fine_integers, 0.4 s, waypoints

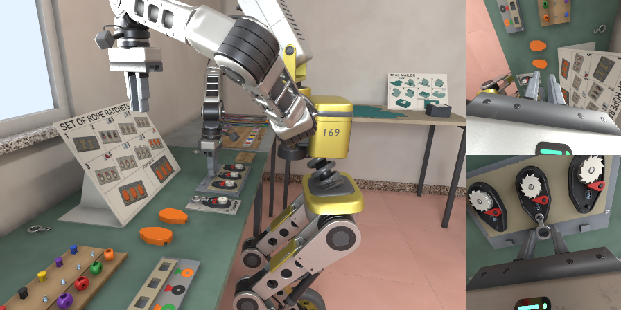R 300 -31 29, 0 0 -100, 9 100 0, 31. L 390 330 313, 0 0 -100, 90 -44 0, 18. Base. Camera 104 984 425, 12 -94 -31, -99 -12 0
30043,-3085,2898,-1416,-31373,9,3085,38990,33013,31307,-26631,-16607,-2,1795,0,0,0

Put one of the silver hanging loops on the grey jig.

30048,-3087,2871,-1415,-31375,6,4385,38993,33013,31306,-26621,-16609,4,4295,-14,1,0
